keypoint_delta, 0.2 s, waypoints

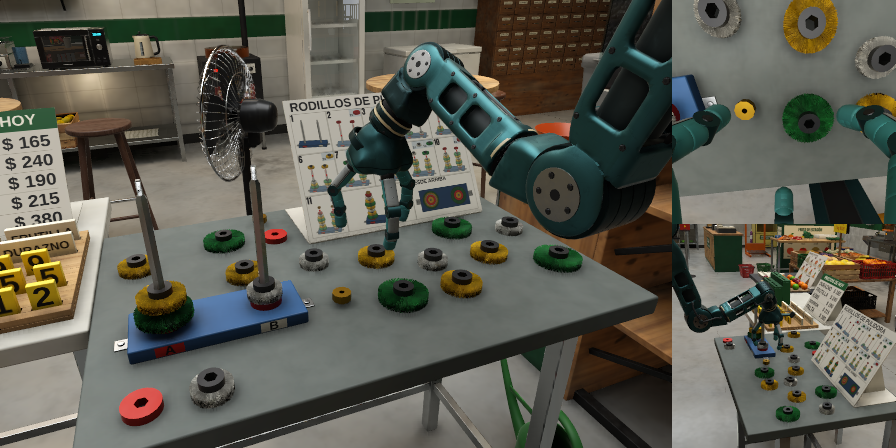R 60 321 683, -1 100 0, 95 1 -30, 101, tips 0 -59 152, 51 29 152, -51 29 153. Base. Camera 452, -1 42 91, 100 2 0

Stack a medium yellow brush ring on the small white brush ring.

R548529506498500507504500496t500500500i500500500m499500500 B500500500
